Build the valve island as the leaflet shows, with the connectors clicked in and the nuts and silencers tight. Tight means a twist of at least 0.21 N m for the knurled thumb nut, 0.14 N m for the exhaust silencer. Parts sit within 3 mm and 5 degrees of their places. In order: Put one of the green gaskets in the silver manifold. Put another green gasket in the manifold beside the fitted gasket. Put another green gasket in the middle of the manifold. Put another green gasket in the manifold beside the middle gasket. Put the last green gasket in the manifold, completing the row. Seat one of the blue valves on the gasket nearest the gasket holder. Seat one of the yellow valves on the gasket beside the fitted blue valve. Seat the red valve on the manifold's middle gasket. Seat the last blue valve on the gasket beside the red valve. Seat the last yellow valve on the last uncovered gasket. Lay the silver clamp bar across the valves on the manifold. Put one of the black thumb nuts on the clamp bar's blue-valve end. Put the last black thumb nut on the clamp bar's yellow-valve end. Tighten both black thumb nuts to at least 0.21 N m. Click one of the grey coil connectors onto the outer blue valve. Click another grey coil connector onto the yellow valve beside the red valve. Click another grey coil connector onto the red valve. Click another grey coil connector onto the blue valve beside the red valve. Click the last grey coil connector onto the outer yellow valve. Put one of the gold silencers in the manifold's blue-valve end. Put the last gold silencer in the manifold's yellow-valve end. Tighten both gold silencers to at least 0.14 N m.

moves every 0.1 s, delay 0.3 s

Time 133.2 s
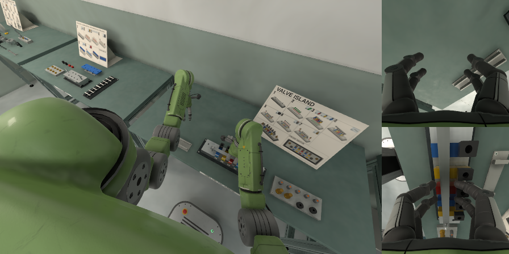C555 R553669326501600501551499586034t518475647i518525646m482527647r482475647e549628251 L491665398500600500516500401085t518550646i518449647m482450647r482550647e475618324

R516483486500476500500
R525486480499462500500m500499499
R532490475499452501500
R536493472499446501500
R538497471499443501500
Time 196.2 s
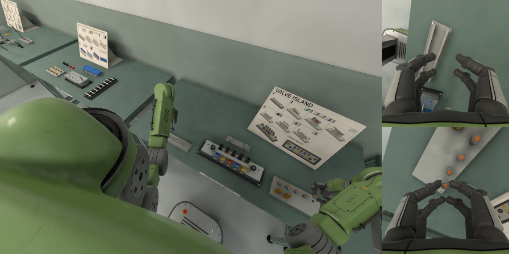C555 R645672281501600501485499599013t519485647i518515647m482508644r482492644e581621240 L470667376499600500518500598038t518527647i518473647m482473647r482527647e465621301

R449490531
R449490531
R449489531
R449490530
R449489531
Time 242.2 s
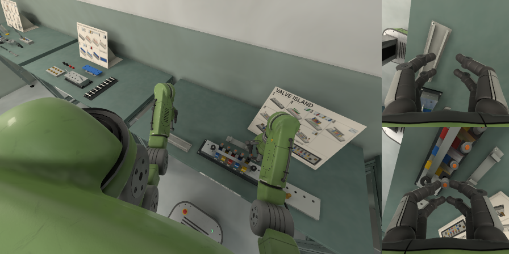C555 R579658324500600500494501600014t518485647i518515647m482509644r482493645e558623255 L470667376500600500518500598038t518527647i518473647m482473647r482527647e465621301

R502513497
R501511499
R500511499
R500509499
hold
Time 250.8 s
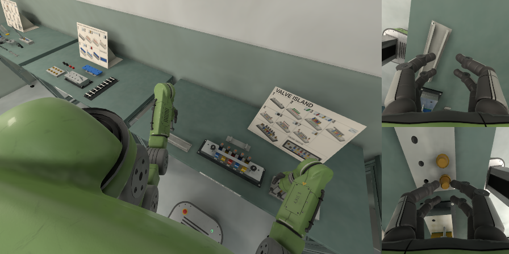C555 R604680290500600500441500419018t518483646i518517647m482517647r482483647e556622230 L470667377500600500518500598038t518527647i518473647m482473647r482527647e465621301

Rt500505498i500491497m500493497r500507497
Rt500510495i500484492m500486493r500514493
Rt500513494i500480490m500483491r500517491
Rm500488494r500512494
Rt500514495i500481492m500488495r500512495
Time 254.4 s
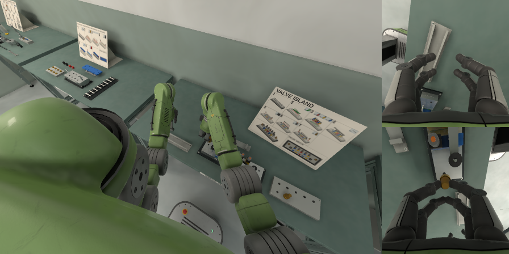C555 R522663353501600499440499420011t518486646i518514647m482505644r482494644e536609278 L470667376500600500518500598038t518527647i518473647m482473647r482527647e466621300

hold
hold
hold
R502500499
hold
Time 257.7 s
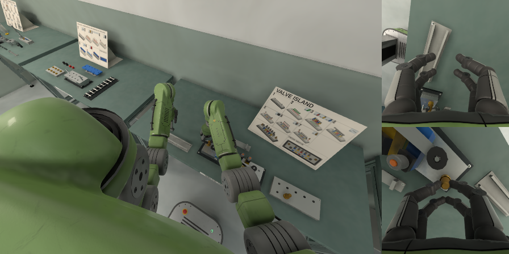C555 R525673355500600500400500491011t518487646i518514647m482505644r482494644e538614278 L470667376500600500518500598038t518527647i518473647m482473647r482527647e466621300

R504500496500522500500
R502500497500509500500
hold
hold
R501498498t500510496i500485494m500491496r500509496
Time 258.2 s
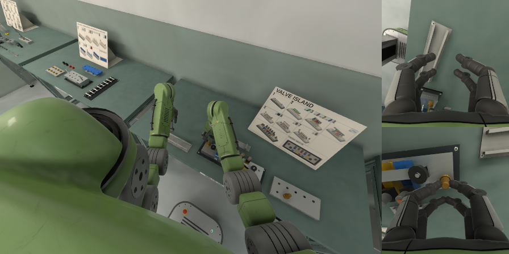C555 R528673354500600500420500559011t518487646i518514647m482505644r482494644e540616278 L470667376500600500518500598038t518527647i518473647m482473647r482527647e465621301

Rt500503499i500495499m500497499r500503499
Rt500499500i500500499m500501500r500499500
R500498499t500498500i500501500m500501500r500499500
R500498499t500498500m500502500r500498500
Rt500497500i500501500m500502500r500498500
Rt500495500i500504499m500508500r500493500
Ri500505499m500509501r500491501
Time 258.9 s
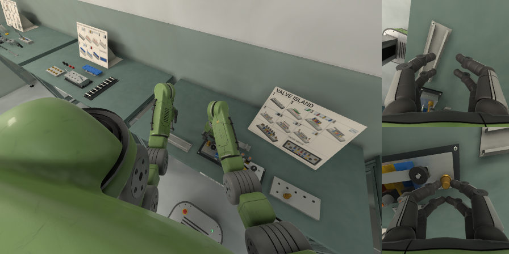C555 R528673354500600500421500561016t518485647i518517647m482507644r482493644e539616277 L470667376500600500518500598038t518527647i518473647m482473647r482527647e465621301

Ri500503500m500509502r500491502
R499498498i500501500m500506502r500494502
Ri500499500r500496501
hold
Rm500501500
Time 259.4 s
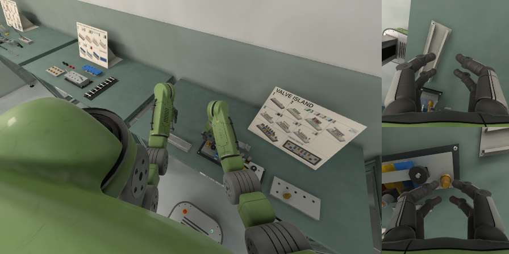C555 R528673354500600500420500561025t518480647i518521647m482517646r482483646e539616278 L470667376500600500518500598038t518527647i518473647m482473647r482527647e465621301

Rm500501500
R502490498
R503474497
R510466492
R520469483499501501500
R532479474498502501500
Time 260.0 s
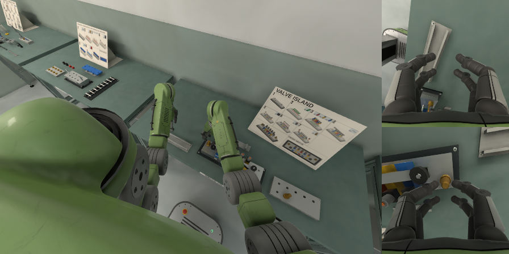C555 R528671354500600500420500560024t518480647i518520647m482520646r482480646e539616277 L470667376500600500518500598038t518527647i518473647m482473647r482527647e465621301

R543489467498502501500
R550497462497502502500
R551499461497503502500
R551499461497503502500
R551500460496503501500
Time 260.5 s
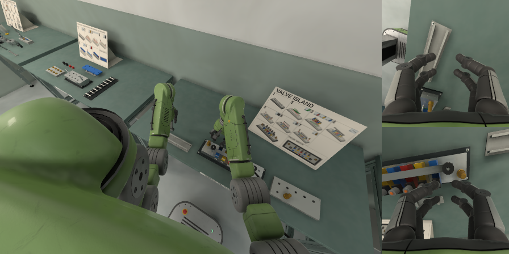C555 R540659345499600500422499562024t518480647i518520647m482520646r482480646e545617270 L470667376500600500518500598038t518527647i518473647m482473647r482527647e465621301

R551500460496503501500
R551500461497502501500
R552501460497502502500
R552503460497503502500
R552508460497503501500
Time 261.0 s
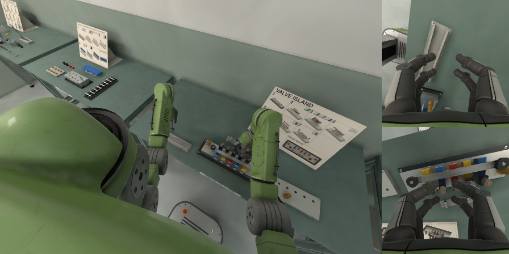C555 R566658325495600496425499566024t518480647i518520647m482520646r482480646e555618255 L470667376500600500518500598038t518527647i518473647m482473647r482527647e465621301

R552513460497502501500
R552517460496502501500
R551518460497503501500
R549518462497503501500
R546517464497502501500
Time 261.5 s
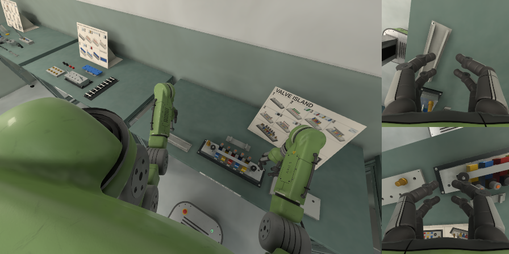C555 R592661306491599493428498569024t518480647i518520647m482520646r482480646e562618245 L470667376500600500518500598038t518527647i518473647m482473647r482527647e465621301

R538517471498502500500
R526518479
R514514487
R505506494499500499500
hold
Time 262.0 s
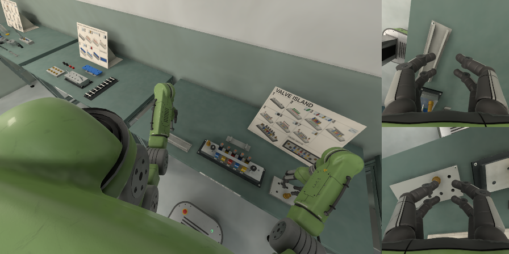C555 R616670288487599489431499572024t518480647i518520647m482520646r482480646e569620241 L470667376500600500518500598038t518527647i518473647m482473647r482527647e465621301

R499499499500500500500
hold
hold
R500509500
R500516501
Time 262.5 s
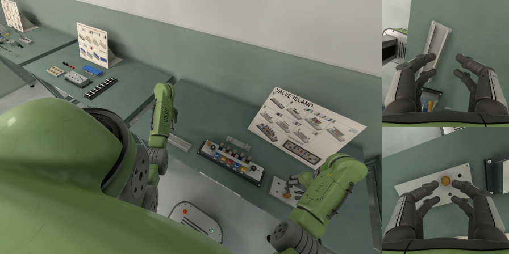C555 R620674285488598488431500572024t518480647i518520647m482520646r482480646e571621241 L470667376500600500518500598038t518527647i518473647m482473647r482527647e465621301

R500516501
R500511500
R500506499
hold
hold
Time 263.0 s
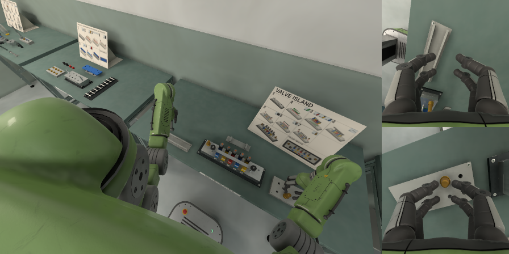C555 R620679285487598488431500572024t518480647i518520647m482520646r482480646e571624241 L470667376500600500518500598038t518527647i518473647m482473647r482527647e465621301

hold
R499499499t500505500i500495500m500495500r500504500
hold
Rt500505500i500495500m500495500r500504500
Rt500505500i500495500m500495500r500504500
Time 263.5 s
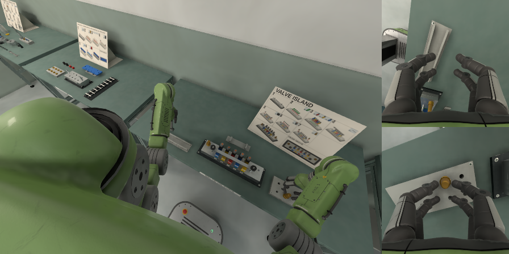C555 R620680285487598488431500572024t518480647i518520647m482520646r482480646e571625241 L470667376500600500518500598038t518527647i518473647m482473647r482527647e465621301

Rt500501500i500498500m500496500r500504500
R500500499i500500499r500504500
Rt500506498i500492497m500494498r500505498
Rt500512496i500484494m500488495r500511495
Rt500515493i500478491m500483491r500516492 L500499499500499500500t500498500i500502500m500502500r500498500
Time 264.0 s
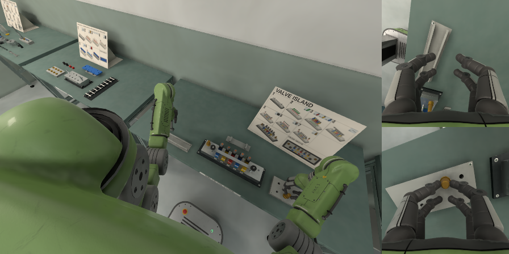C555 R620680285487598488431500572015t518485647i518516647m482512647r482487646e570625241 L470667376500600500518500598038t518527647i518473647m482473647r482527647e465621301

Rm500487493 L503500497500494500500t500496499i500506499m500506499r500494499
Rt500515493i500478490m500488494 L507500495500487499500t500498500i500501500m500502500r500499500
Rt500515494i500478491 L514500492500475498500
R500498499 L521500489499463498500
R500494499 L526501486498454498500i500499500m500499500
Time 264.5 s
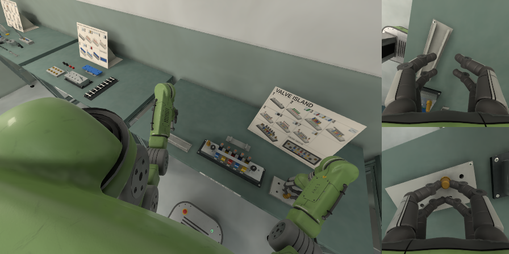C555 R620680285487598488431500572011t518487646i518514646m482505643r482493643e571625241 L470667376500600500512500599033t518525646i518476646m482476646r482523646e465621301

R499489500 L528500485498449497500m500499500
R495487503 L529500485498446497500
R490486509 L529500485497446497500
R481486520 L529501485496447497500
R471486531 L529501485495446497500
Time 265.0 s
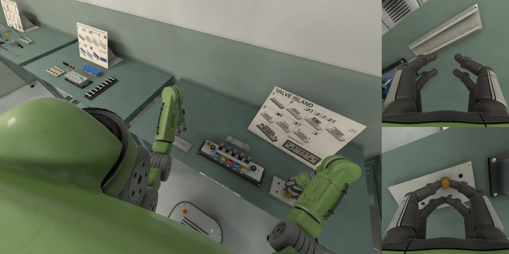C555 R619678285488599488431500573011t518487647i518514647m482505643r482493643e570624241 L483667370504600500442503581034t518525647i518475647m482475647r482525647e467626298

R464486540 L529501486495446497500
R461488543 L529500486494447497500
R462491542 L529500485494447497500
R465496537 L529500485493446497500
R473501527 L529501484493446497500
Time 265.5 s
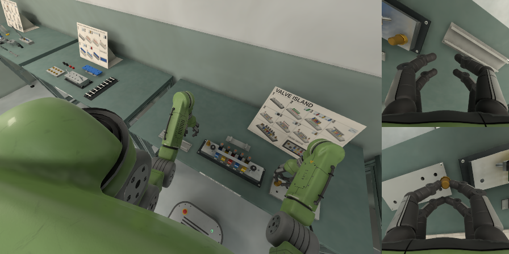C555 R606671300488599488431501572011t518487647i518514647m482505643r482493643e568621246 L498668363509600499400509498034t518525647i518475647m482475647r482525647e470632295

R483504516 L529500484492447498500
R492503507 L527500485492451498500
L524500487493457498500
L517500491494468498500
L510500494496480499500
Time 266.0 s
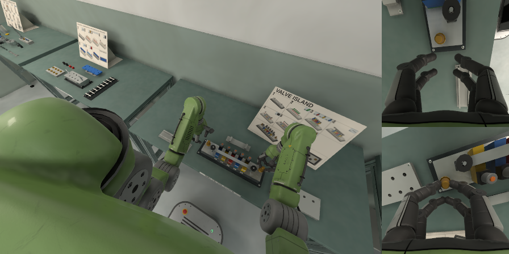C555 R593671315488598488431501572011t518487647i518514647m482505643r482493643e566621254 L514669355514599498445506417034t518525647i518475647m482475647r482525647e473637292

L504499497498491499500
R500500499
hold
L499500499500500500500
hold
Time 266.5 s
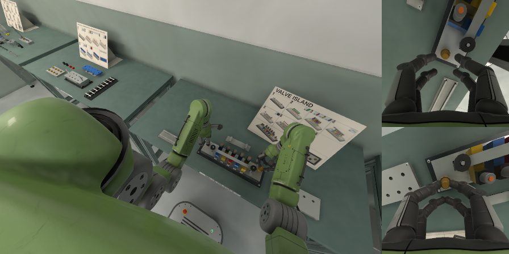C555 R592671315487598488431500572011t518487647i518514647m482505643r482493643e565621255 L521669352517598497483500401034t518525647i518475647m482475647r482525647e475639292

hold
R499500499 L499504499501500500500t500497500i500503500m500503500r500497500
R499502499500499500500 L499509500t500491500i500509500m500508500r500491500
R498504499500494500500e500496502 L500512499t500488500i500512500m500512500r500488500
R498504500500488500500 L500510499t500494500i500506500m500506500r500494500
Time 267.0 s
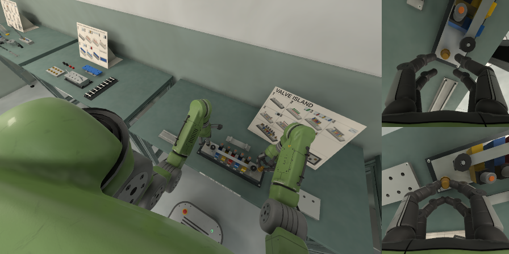C555 R593671315487599488431500572011t518487647i518514647m482505643r482493643e565621255 L520669352517598497483500401034t518525647i518475647m482475647r482525647e475639292

R497503501500480500500 L500507499t500495499i500507498m500507498r500493498
R496502502500475500500 L499503500500501500500t500492496i500512495m500512495r500488495
R495501502500475500500 Lt500491496i500513495m500512495r500487495
R496501501500479500500 Lt500490495i500513494m500510495r500489495
R498500500500488500500 Lt500489495i500515493m500508496r500492496
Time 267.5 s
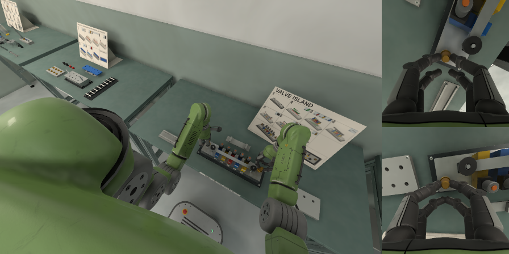C555 R592673316490598485417500556011t518487647i518514647m482505643r482493643e565620255 L521674352517598497483500401014t518515647i518485646m482487646r482513646e474640291

R498500499 L499500499t500487495i500516493m500509496r500491496
hold
hold
hold
R500500499500502500500 L499500500501502500500
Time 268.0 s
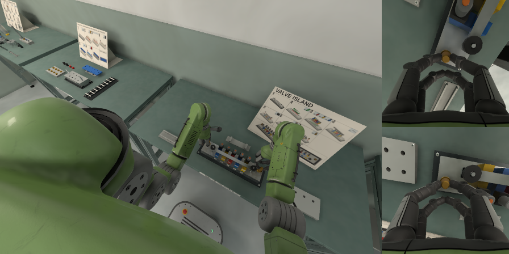C555 R591674316494598483406500534011t518487647i518514647m482505643r482493643e563619256 L521674352517598497483500402012t518514646i518487645m482494642r482506643e474640291

R502500498500514500500 L499500501501513500500
R504500496500529499500 L500500504500526500500
R505500494500543499500 L502500506500539501500
R506500492500553500500 L504500507500547501500
R505500491500557500500 L506500507500552500500
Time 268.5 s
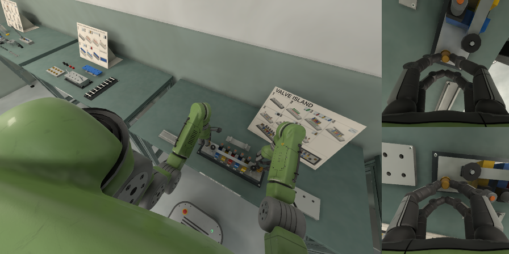C555 R591674316492598484412500547011t518487647i518514647m482505643r482493643e564619256 L521674352517598495471501404012t518513646i518486646m482494643r482505643e474640291

R503500490500558500500 L507500506500553500500
R501500489500558500500 L508500504501553500500
R499500489500559500500 L508500502501552500500
R497500489500559500500t501514494i500479491m500490495 L509500500500553500500
R495500490500557500500 L509500499500552500500
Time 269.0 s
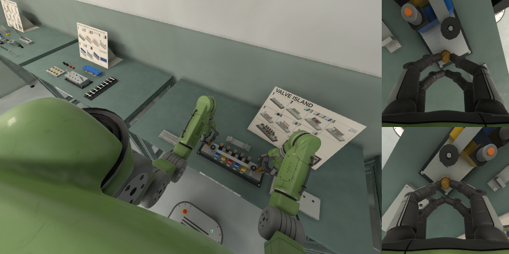C555 R594674313483599498488500599011t518487647i518514647m482505643r482493643e565627251 L523675355507598484408500460012t519514646i518486645m482494643r482505643e480634301

R494500492500551500500 L508500498501547500500
R494500494500542500500 L506500497501538500500
R496500496499526500500 L503500498501523500500
L501500499500509500500
Rr500510496
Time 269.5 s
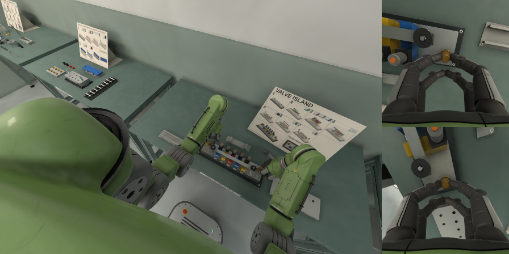C555 R592674309489598514576499565011t519487647i518514647m482505643r482493643e560636240 L527675355492599485411500545012t519514646i518486645m482494643r482505643e487627304

R500500499500500500500
hold
hold
Rt500510496i500485494m500493497r500508497 L500499500t500491496i501513495m500507497r500494497
R500499500500497500500t500503499i500495498m500497499r500503499 L500499500501498500500t500497499i500504499m500502499r500498499
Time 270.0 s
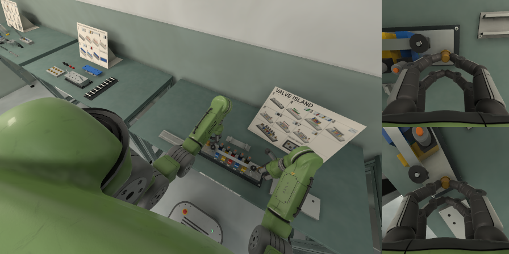C555 R592674308491599515585500552011t519487647i518514647m482505643r482493644e558638237 L528675355490598486418500557012t519514646i518486645m482494643r482505643e488626304

R502499501500486500500t500499500i500501500m500501500r500499500 L498499501501488500500t500501500i500499500m500499500r500501500
R504499503500472501500t500499500i500501500r500499500 L496499502500475499500t500501500i500499500r500501500
R505500505500457500500t500498500i500501500m500501500r500498500 L493499502500461499500t500502500i500499500m500498500r500502500
R505500508500447500500t500498500i500502500m500502500r500498500 L491500501500452500500i500499500
R503499509500442500500t500496500i500504500m500504500r500497500 L490500499500448500500
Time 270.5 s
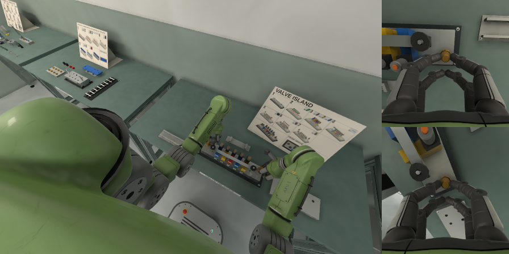C555 R592674309489599513578500563014t519485647i518516647m482506644r482492644e559637238 L527674355491599485412499547015t519515646i518484646m482493643r482507643e487626304

R501499509500441500500i500503500m500503500 L490499498500447500500m500499500
R498499509500441500500t500499500i500501500m500505501r500496501 L491499496500447500500
R497499509500442500500t500500499i500499499m500506501r500495501 L491500494500447500500i500501500
R495499508501442500500t500501499m500506502r500495502 L492500492500447500500
R493500507501443500500m500505502r500496502 L494500492500448500500m500499500r500501500
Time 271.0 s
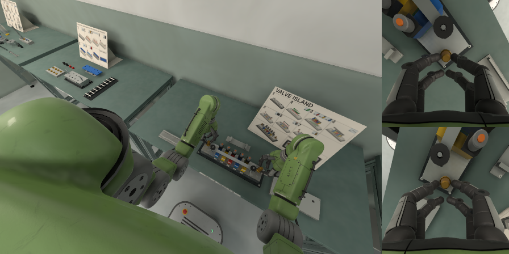C555 R594674312483598498492501600022t519481647i518519647m482510644r482489644e565630248 L523674355506599484407500463018t519517646i518483646m482491643r482508643e482633302

R493500505500448500500r500497501 L496500492500453500500r500502501
R494499503500458500500m500502501 L497500493500462500500
R496499501500475500500 L498499495500477500500
Rm500501500 Lr500501500
hold
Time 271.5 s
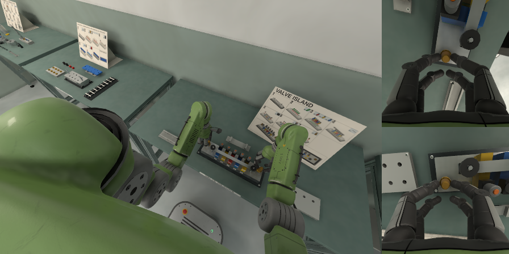C555 R592674316492598484413500549020t519482646i518518646m482517646r482483646e565622256 L521675352516599495470500404017t519517646i518484646m482490643r482509644e475639293

R500500499501500500500
hold
R499499499500500500500
hold
hold
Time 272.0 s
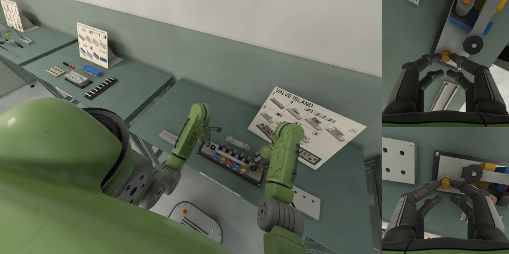C555 R591675316494598484406500535020t519482646i518518646m482518647r482482646e563621256 L520675352517599497483500401017t519517646i518484646m482490643r482511644e474640290

R500500499500501500500t500502500i500498500m500497500r500502500 L500500499500501499500t500498501i500502501m500495504r500503503
Rt500505500i500495500m500495500r500504500 Lt500496501i500504501m500497504r500501503
L500499500t500495500m500499503r500500502
Rt500505500i500495500m500495500r500504500 Lt500497498i500504498m500502499r500498499
Rt500502499i500497499m500497499r500502499 Lt500492496i500511495m500509496r500491496
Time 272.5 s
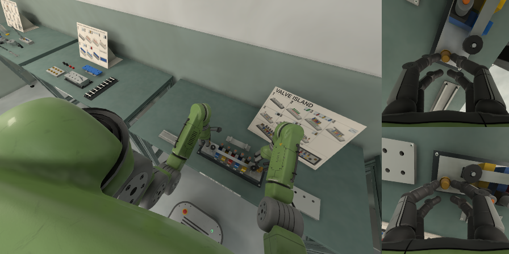C555 R591675316494598483407500536018t519483646i518517646m482517647r482483646e564621256 L520675352517598497483500402016t519516647i518484647m482487645r482512646e474640290

R500499499500503500500t500507497i500489496m500491496r500509497 L500500499500502500500t500486493i500518491m500515492r500485492
R502499497500515500500t500512494i500482491m500485492r500515493 L500499501500513500500t500485494i500519491m500515493r500485493
R504499496501528500500t500514494i500480491m500484493r500516493 L501499504500526500500t500485494i500520492
R506499494501542500500t500514494i500479491 L503499506500539500500i500520491
R506499492500553500500i500480491 L504499506500547500500
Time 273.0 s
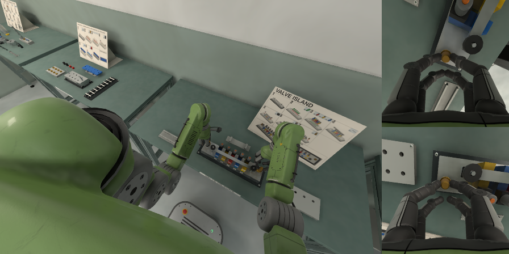C555 R591674316493598484408500540013t519486647i518515647m482508644r482491644e564621256 L521675352517598497480500402012t519514646i518486646m482494643r482505643e474640291

R505499491500558500500 L506499506500551500500
R504499490500558500500 L507499505501552500500
R501499489500558500500 L508499503501553500500
R500499489500559500500 L508499502500553500500
R497500489500558501500 L509499500500553500500
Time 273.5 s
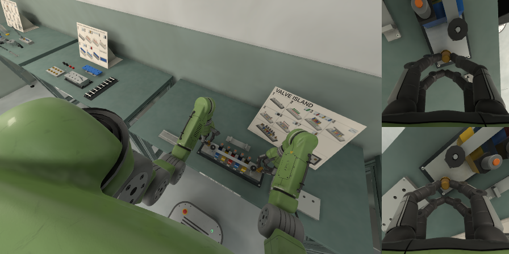C555 R593674313484599495469500595011t519487646i518514646m482505643r482493644e565627252 L522675355510598485418500443012t519515647i518487646m482494643r482505643e479636299

R496499490500557501500 L508499498501552499500
R495499492499551500500 L507499497501546499500
R495499493499543500500 L506499497500539500500
R496499496500526500500 L503499498500523500500
Lt499487494i500517492m500509496r500491496
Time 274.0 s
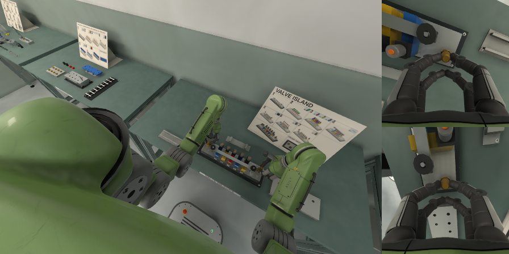C555 R592674309487598512566500575011t519487646i518514646m482505643r482493644e561636241 L527675355495598484405500533012t519514647i518487646m482494643r482505643e486629304

Lt499485494i501519492m500511495r500489495
hold
Rt500510496i500484493m500492496r500509496 Lt499489495i500515494m500508496r500492496
Rt500503499i500494498m500497499r500503499 L500498499t500496499i500505498m500503499r500497499
R501498499500497500500t500499500i500501500m500501500r500499500 L499498500500497500500t500501500i500499500m500499500r500501500
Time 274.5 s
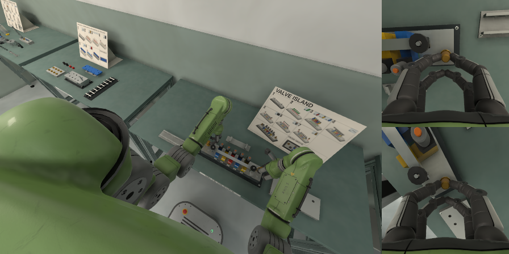C555 R591674308491598515586500551011t519487646i518514646m482505643r482493644e558639237 L528675355490598486418500558012t519514647i518486646m482494643r482505643e488627303

R502499500500485500500t500499500i500501500m500501500r500499500 L498498501500487500500t500501500m500499500r500501500
R504499502500471500500t500499500i500502500m500502500r500498500 L495499501500474500500t500502500i500499500m500498500r500502500
R505500505500457500500t500498500i500502500m500502500r500498500 L493499501500461500500t500502500i500498500m500498500r500502500
R505500507500447500500t500497500i500502500m500502500r500498500 L491500501500452500500t500502500m500498500r500502500
R503500508500443500500 L490500500500448500500r500502500
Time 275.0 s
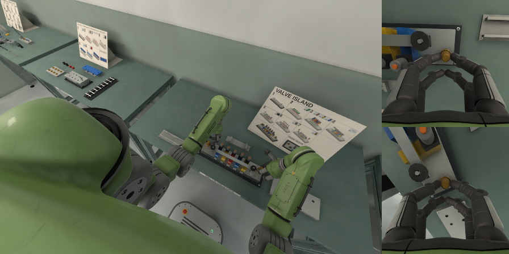C555 R592674308489598514578500562015t519485647i518516647m482506644r482492644e559638238 L527675355492598485412500547016t519516647i518484647m482492644r482507644e487627304

R501499510500441500500t500500499m500506501r500496501 L490500498500447500500m500497501r500504501
R499499510500441500500t500501500m500508502r500494502 L490500496500447500500m500495502r500506502
R497499509500442500500t499500500m500508502r500494502 L491500494500448500500t500500499m500494502r500507502
R495499508501441500500 L492500492500447500500m500495502r500506502
R493500506501442500500t500499500m500503501r500497501 L494500492500448500500
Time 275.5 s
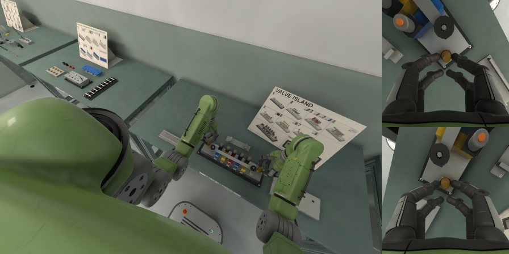C555 R594675312483598498494500600020t519482646i518518647m482511644r482488645e565631248 L523675355507599484407500463020t519518647i518482647m482489644r482510644e482633302

R493500504501449500500 L496500492499454499500m500498501
R493499503500458500500 L497499493499462499500
R496499502500475499500 L498499495500477500500m500499500r500501500
hold
R500500499501499500500
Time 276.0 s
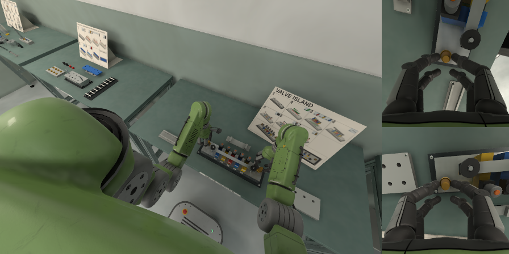C555 R592675316491598485413500550021t518482646i518519647m482517646r482482647e565624256 L521675352517598495470500405020t519518646i518482647m482483647r482517646e475639293

L500500499500500500500
R500499499500500500500
R499499499e500493501 Le500492500
hold
hold
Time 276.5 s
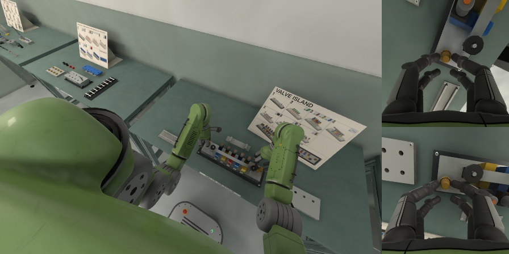C555 R591675316494599484407500536021t519482646i518519647m482517646r482482647e563623256 L520675352518598497484500401020t519518646i518482647m482482647r482518646e474640290

R500499499
Rt500502500i500496500m500498500r500503500 Lt499498500i500503500m500503500r500498500
R501499499500501500500t500505500i500494500m500496500r500505500 Lt499496500i500506500m500505500r500495500
Rm500496500r500505500 L500499500500501501500t500496500
Rt500505500i500499499m500496500r500505500 Lt500496500i500501499m500504500r500495500
Rt500503499i500493497m500497499r500504498 Lt500497499i500506498m500504499r500497499
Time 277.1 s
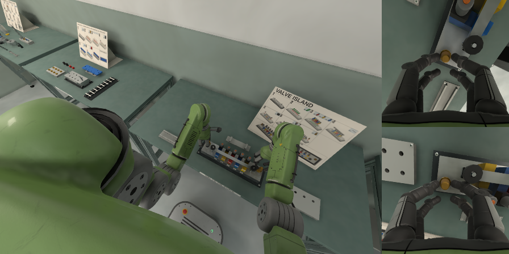C555 R591675316494598484407500536020t519482646i518518647m482517646r482483647e563621256 L520675352518598497483500401019t519518646i518483647m482483647r482518646e474640290

Rt500507497i500485494m500490496r500510495 Lt500492497i500513495m500510496r500490496
R500500499500503500500t500512494i500478491m500484492r500516492 L499500500500502500500t500487494i500520491m500516492r500484492
R502499498501514500500t500513494i500478490m500485493r500514493 L500500501500513500500t500486494i500520491m500515493
R504499497501528500500t500514494i500478490r500512495 L501499503500526500500t500485494i500521491m500513494r500488494
R506499495500543500500m500488495 L502499505500538500500
